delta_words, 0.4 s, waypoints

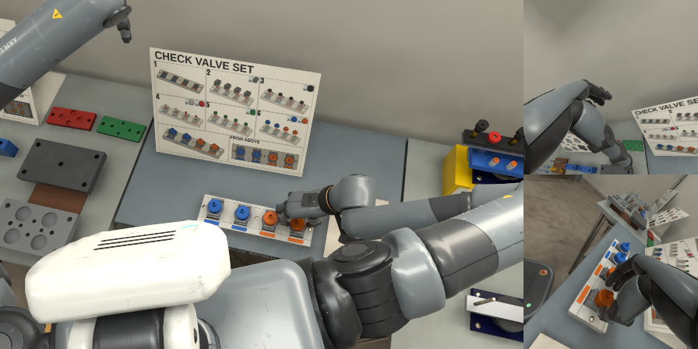R 90 967 318, 0 100 -1, -98 1 22, 39, tips 17 19 124, 26 73 125, 6 75 125, -13 40 67. L -243 526 562, 0 100 0, 21 0 -98, 96, tips 17 13 122, 29 -106 123, 6 -107 125, -18 -107 121. Camera 1032, 0 91 42, 100 0 0

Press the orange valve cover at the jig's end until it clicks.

R down 6 away 1 ccw 1 close 14t500506500i499491500m500490500r500500500 L away 1 tipaway 0
